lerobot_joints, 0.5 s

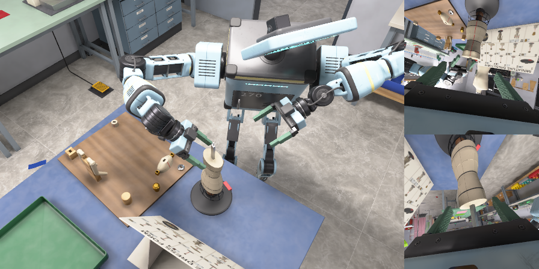R joints -34 122 72 95 143 -65 -56, 530 -212 280, 7 74 -67, -99 10 0, 91. L joints -8 147 56 126 79 -10 52, 449 -19 333, 40 -79 -47, 89 45 -1, 110. Torso joints 390. Base. Camera 1129 -148 1092, -64 -8 -76, -12 99 0
{"right_j1.pos": -34.2, "right_j2.pos": 122.1, "right_j3.pos": 72.5, "right_j4.pos": 95.0, "right_j5.pos": 142.8, "right_j6.pos": -64.7, "right_j7.pos": -55.6, "right_grip.pos": 83, "left_j1.pos": -7.6, "left_j2.pos": 146.6, "left_j3.pos": 55.6, "left_j4.pos": 126.3, "left_j5.pos": 79.5, "left_j6.pos": -9.7, "left_j7.pos": 52.1, "left_grip.pos": 100, "t1.pos": 389.6, "forward.pos": 0.0, "left.pos": 0.0, "turn_left.pos": 0.0}

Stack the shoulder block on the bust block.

{"right_j1.pos": -30.6, "right_j2.pos": 121.3, "right_j3.pos": 69.7, "right_j4.pos": 97.2, "right_j5.pos": 128.2, "right_j6.pos": -86.6, "right_j7.pos": -70.2, "right_grip.pos": 65, "left_j1.pos": -7.3, "left_j2.pos": 146.7, "left_j3.pos": 55.5, "left_j4.pos": 126.3, "left_j5.pos": 79.9, "left_j6.pos": -9.6, "left_j7.pos": 51.9, "left_grip.pos": 100, "t1.pos": 388.9, "forward.pos": 0.0, "left.pos": -0.1, "turn_left.pos": 0.0}
